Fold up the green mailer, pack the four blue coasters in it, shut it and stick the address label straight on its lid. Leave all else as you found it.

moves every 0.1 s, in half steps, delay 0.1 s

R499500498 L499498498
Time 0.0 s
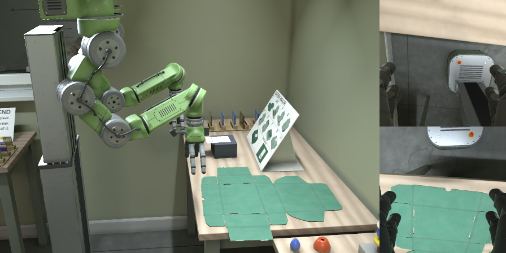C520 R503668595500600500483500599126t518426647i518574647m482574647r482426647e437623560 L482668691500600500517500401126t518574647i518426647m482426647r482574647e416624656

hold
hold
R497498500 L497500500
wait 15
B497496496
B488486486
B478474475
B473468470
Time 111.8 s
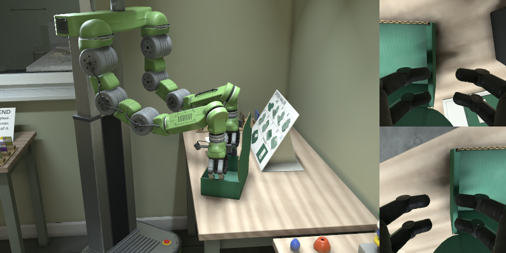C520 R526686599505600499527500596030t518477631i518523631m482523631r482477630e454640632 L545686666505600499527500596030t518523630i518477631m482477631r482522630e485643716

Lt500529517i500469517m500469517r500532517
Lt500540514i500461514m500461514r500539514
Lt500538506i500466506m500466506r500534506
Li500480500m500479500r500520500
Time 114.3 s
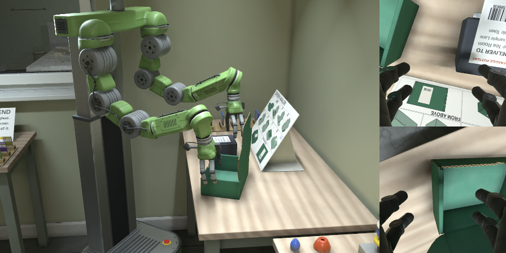C520 R521683605520595523522473594091t518444647i518551647m482549647r482450647e445643630 L553675699506599491472510595091t518556647i518449647m482449647r482550647e481639730

Rt500508500i500489500m500488500r500511500 L538498636498452504500t500492500i500512500m500512500r500488500e514500533
Rt500509500i500489500m500488500r500512500 L533496636500452503500t500491500i500512500m500512500r500488500
Rt500509500i500488500m500488500r500512500 L526496634500452503500t500491500i500512500m500512500r500488500
Rt500509500i500488500m500488500r500512500 L519498631501452502500t500491500i500512500m500512500r500488500
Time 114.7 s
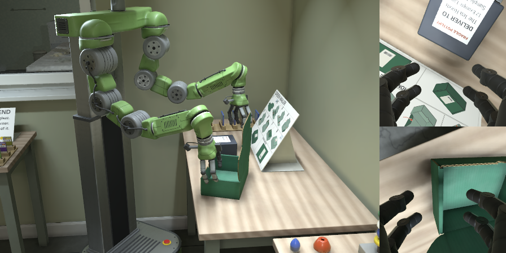C520 R521683605520595523522473594067t518455647i518538647m482535647r482463647e445643630 L560675726506599491441511580066t518546647i518463647m482463647r482536647e484638737

Rt500508500i500488500m500488500r500512500 L509500629503452503500t500491500i500512500m500512500r500488500
Rt500511500i500489500m500495500r500507500 L502502627504452505500t500489500i500512500m500512500r500488500
Rt500512500i500494500m500495500r500506500 L498502625504452505500t500488500i500512500m500512500r500489500
Rt500512500i500495500m500497500r500504500 L495502625504452505500t500488500i500505500m500505500r500495500
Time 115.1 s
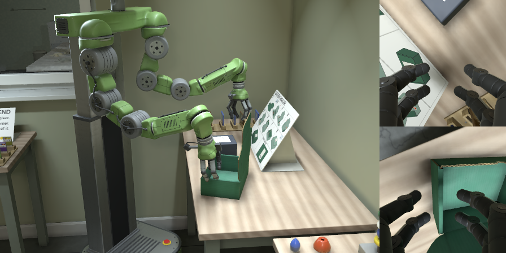C520 R521683605520595523522473594046t518465647i518526647m482526647r482473647e445643630 L561676749505600493420508559044t518535647i518475647m482475647r482524647e485637741

Rt500502499i500496499m500495499r500505499 L494500626505452506500t500488500i500505500m500505500r500496500e521496535
Rt500508498i500485496m500485496r500515496 L494502626505454506500t500494500e525496537
Rt500504500i500499500m500499500r500501500 L494502626507454505500t500494498i500514496m500514496r500487496e527492543
Rt500507499i500493498m500494498r500506498e502496499 L495500625505452503500t500497500i500501500m500501500r500499500e528490547
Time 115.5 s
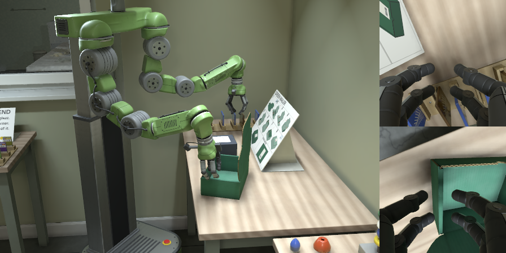C520 R521683605520595523522473594024t518476646i518516645m482516645r482484645e445643630 L561676778503600497403503526023t518522646i518483646m482483646r482517646e490634751

Rt500501501i500507502m500507502r500493502 L494502626504452505500t500496499i500505498m500505498r500495498e530486550
Ri500505501e502496499 L495502625504452505500t500488497i500512495m500512495r500488495e534486558
L496500591505466503500t500499500i500496501m500496501r500504501
L497498541t500501501
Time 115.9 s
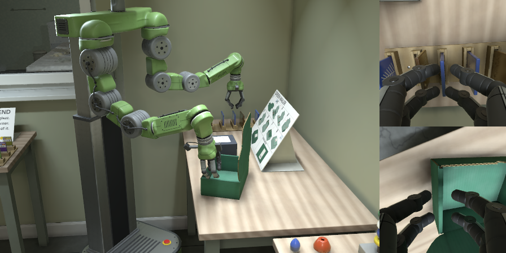C520 R521683605520595523522473594028t518477647i518521646m482521646r482479646e445642630 L560677800500600499400500497006t518514644i518492643m482492643r482508643e495632760

hold
L496496495502500499500
hold
hold
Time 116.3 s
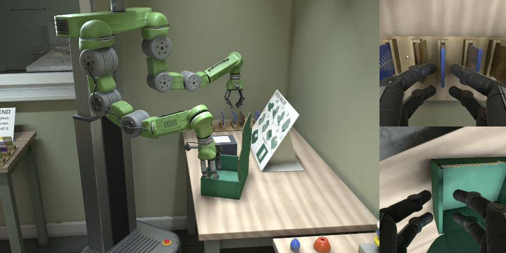C520 R521683605520595523522473594030t518477647i518523647m482523647r482477647e445642630 L560677802500600500400500493020t518518646i518482646m482482646r482518646e496632762

L500500500
hold
hold
hold
